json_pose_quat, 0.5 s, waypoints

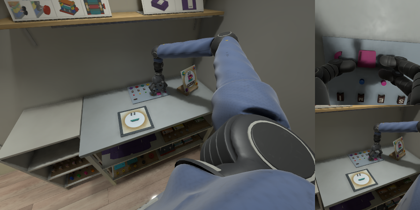R 770 -646 830, -1 0 -100, 33 94 0, 46, tips 0 -35 159, 15 33 160, -15 34 160. Camera 118 -64 1493, 54 -48 -69, -66 -75 0
{"arm": {"position": [0.770, -0.646, 0.830], "rotation": [0.005, -0.167, -0.986, -0.002], "gripper": 0.046, "thumb": [0.000, -0.035, 0.159], "index": [0.015, 0.033, 0.160], "middle": [-0.015, 0.034, 0.160]}}

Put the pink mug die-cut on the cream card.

{"arm": {"position": [0.769, -0.644, 0.810], "rotation": [0.005, -0.162, -0.987, -0.001], "index": [0.015, 0.034, 0.160]}}
